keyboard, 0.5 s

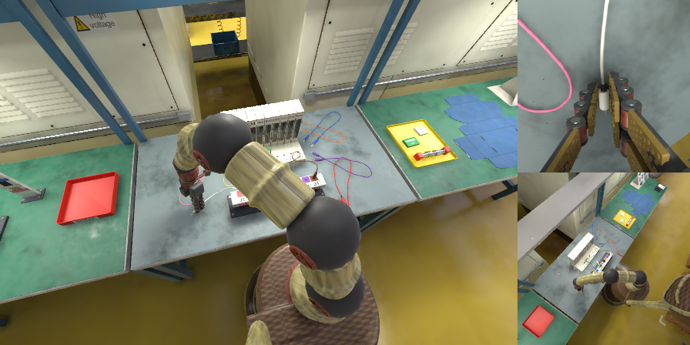R -271 899 364, -5 98 -21, 78 -9 -62, 13. Base. Camera 921, 0 86 52, 100 0 0

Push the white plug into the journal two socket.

> r8 x5
